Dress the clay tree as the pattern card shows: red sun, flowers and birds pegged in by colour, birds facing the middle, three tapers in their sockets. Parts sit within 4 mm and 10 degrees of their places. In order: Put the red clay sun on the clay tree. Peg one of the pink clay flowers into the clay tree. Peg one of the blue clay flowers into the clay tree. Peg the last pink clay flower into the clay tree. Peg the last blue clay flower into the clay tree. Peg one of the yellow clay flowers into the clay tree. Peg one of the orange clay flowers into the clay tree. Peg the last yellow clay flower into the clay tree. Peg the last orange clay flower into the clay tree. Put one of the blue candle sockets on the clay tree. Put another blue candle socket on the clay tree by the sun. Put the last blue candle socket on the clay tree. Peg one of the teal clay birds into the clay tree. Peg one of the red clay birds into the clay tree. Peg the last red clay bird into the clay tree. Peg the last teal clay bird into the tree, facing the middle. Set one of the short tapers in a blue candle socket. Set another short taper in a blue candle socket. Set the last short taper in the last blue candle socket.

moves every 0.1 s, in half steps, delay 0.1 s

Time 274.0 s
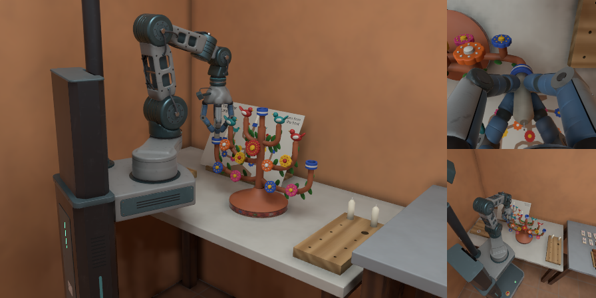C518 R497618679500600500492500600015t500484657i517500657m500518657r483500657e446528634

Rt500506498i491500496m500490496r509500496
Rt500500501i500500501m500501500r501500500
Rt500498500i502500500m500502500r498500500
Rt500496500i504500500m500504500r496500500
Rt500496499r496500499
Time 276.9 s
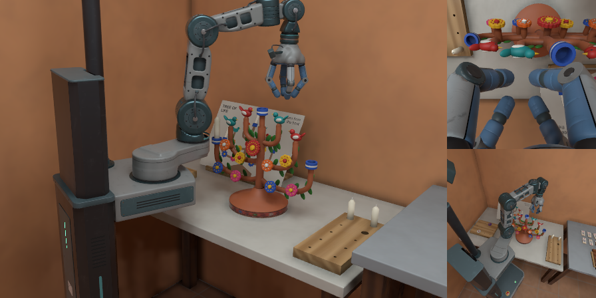C518 R558579639499600500491500600033t500474657i526500658m500526658r474500657e488528631

R582552449e566512489
R578560450e565512481
R573566454e564512473
R571570453e564516475
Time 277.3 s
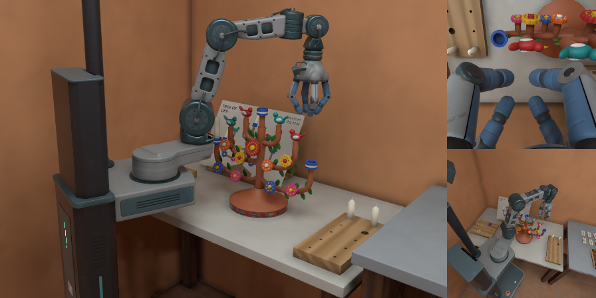C518 R574591628499600500491500600033t500474657i526500658m500526658r474500657e503530626

R569574457e563520481
R566578461e563524483
R564582460
R560584462
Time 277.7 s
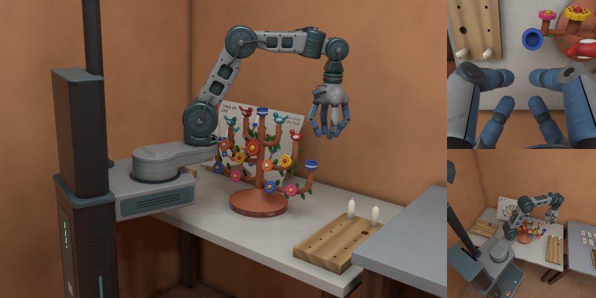C518 R587606620499600500491500600033t500474657i526500658m500526658r474500657e514534623

R555586465
R553590469
R551594471
R544596474
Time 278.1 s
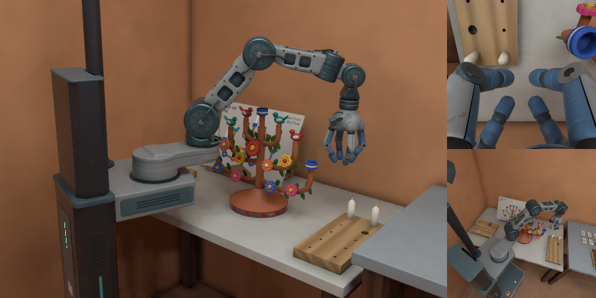C518 R599625612499600500491500600033t500474657i526500658m500526658r474500657e528542618

R538596477
R529586484
R518570490
R508544499
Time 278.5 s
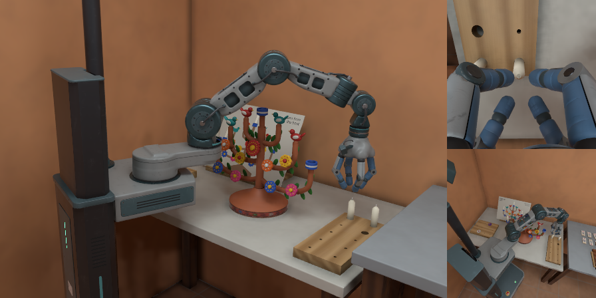C518 R606645607499600500492500600033t500474657i526500658m500526658r474500657e540553613

R502518502
R500504500
hold
hold
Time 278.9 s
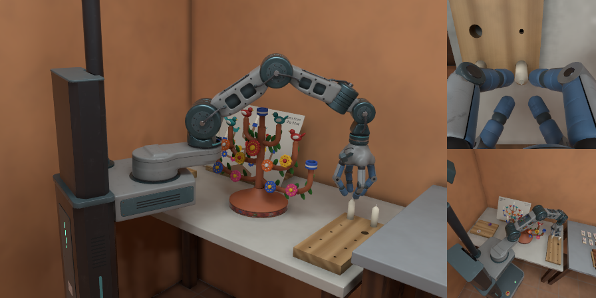C518 R607648607500600500491500600033t500474657i526500658m500526658r474500657e541554613

R500520502
R500542502
R500558500
R500560500
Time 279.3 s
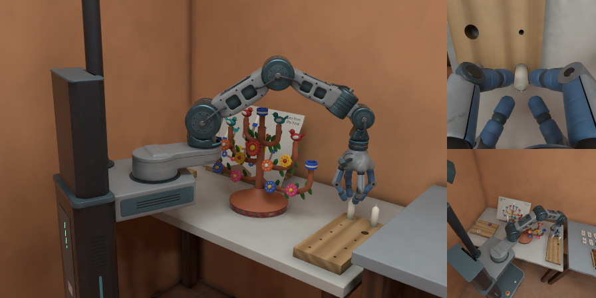C518 R607654608500600500491500600033t500474657i526500658m500526658r474500657e542556613

R500552500
R500538500
R500526500
R500518500
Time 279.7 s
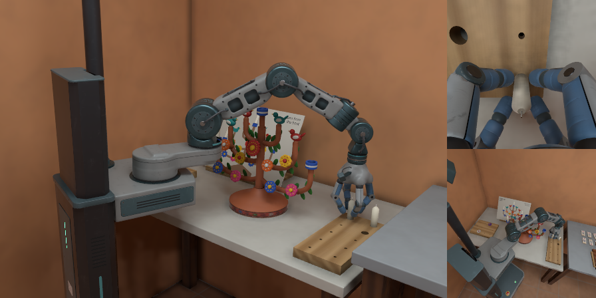C518 R607665608500600500491500600033t500474657i526500658m500526658r474500657e546562613

hold
R500502498
Rt500505500i495500500m500494500r505500500
hold
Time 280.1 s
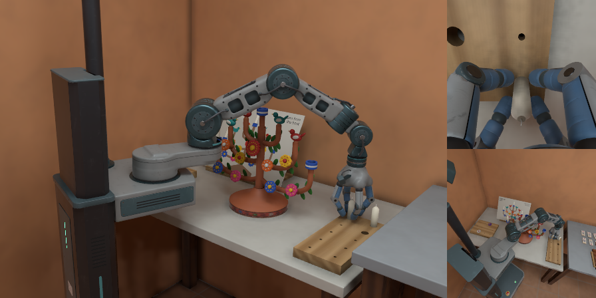C518 R607666607500600500491500600032t500475658i526500658m500526658r474500657e546562613

Rt500505500i495500500m500494500r505500500
Rt500505500i495500500m500494500r505500500
Rt500505500i495500500m500494500r505500500
Rt500505500i495500500m500494500r505500500
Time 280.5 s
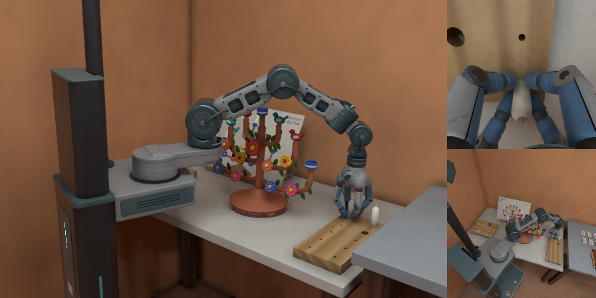C518 R607666607500600500492500600019t500481658i520500658m500519658r480500658e546562613

Rt500500499i497500500m500499499r505500500
Rt500504498i495500498m500494497r504500498
Rt500508496i488500494m500487493r511500494
Rt500513494i482500490m500480490r517500490
R500498500i481500489m500480489r518500490
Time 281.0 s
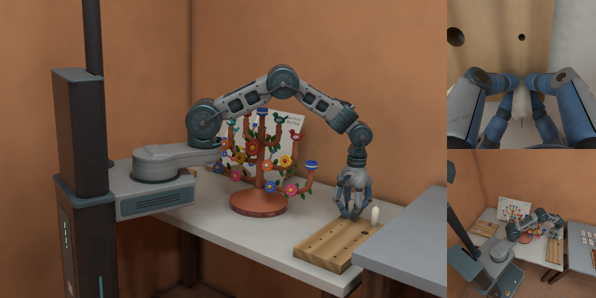C518 R607666607500600500492500600016t500483657i518500658m500517658r483500657e546562613

R500484500
R500470500i482500490r517500491
R500464500e487488506
R500464502
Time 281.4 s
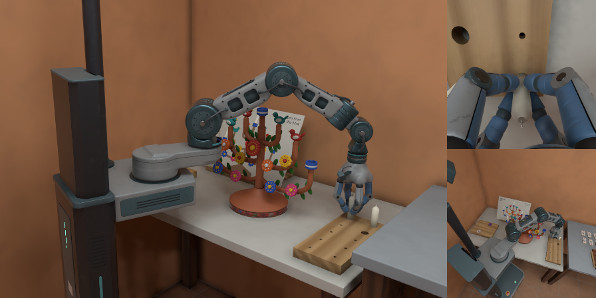C518 R607661607500600500492500600015t500483657i517500657m500517658r483500657e544560613

R499458506
R495450509
R485436522
R477420533
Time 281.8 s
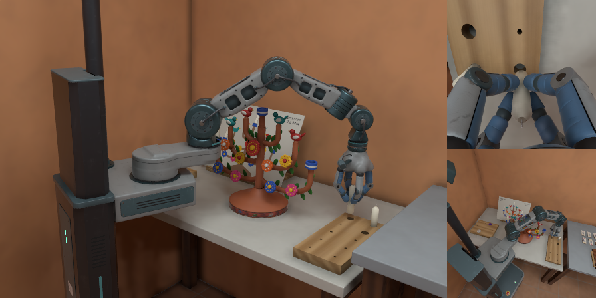C518 R606652609500600500492500600015t500483657i517500657m500517658r483500657e542557614

R470410538
R467408536
R463408537
R459408535
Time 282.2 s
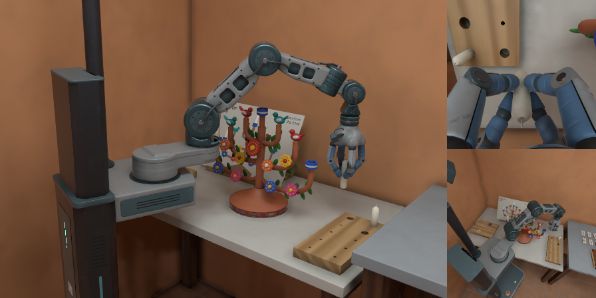C518 R599630618501600500492500600015t500483657i517500657m500517658r483500657e529544620

R457410532
R455410530
R453410530
R449410529
